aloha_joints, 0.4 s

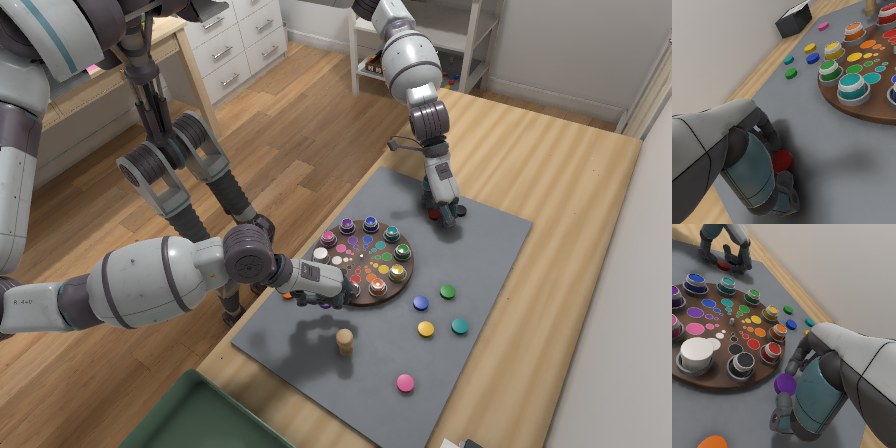R joints 47 53 -56 115 40 -55 25, 603 -163 49, 1 1 -100, 85 52 1, 16, tips 24 33 133, 26 83 135, 8 55 79. L joints 70 55 -83 98 56 -36 18, 686 223 8, 0 -1 -100, -82 57 0, 21, tips 24 -30 133, 25 -87 134, 9 -55 93. Torso joints 535. Base. Camera 930 -486 846, -42 50 -76, 82 56 -8
[1.228, 0.954, -1.456, 1.704, 0.978, -0.621, 0.316, 0.18, 0.024, -0.030, 0.133, 0.025, -0.087, 0.134, 0.009, -0.055, 0.093, 0.826, 0.918, -0.975, 2.004, 0.705, -0.953, 0.445, 0.13, 0.024, 0.033, 0.133, 0.026, 0.083, 0.135, 0.008, 0.055, 0.079, 0.535, 0.000, 0.000, 0.000]

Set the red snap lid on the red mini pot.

[1.226, 0.953, -1.457, 1.702, 0.978, -0.620, 0.315, 0.13, 0.024, -0.034, 0.133, 0.025, -0.083, 0.135, 0.009, -0.055, 0.093, 0.800, 0.767, -0.968, 2.137, 0.452, -1.248, 0.756, 0.09, 0.024, 0.035, 0.132, 0.026, 0.079, 0.133, 0.008, 0.055, 0.079, 0.535, 0.000, 0.000, 0.000]
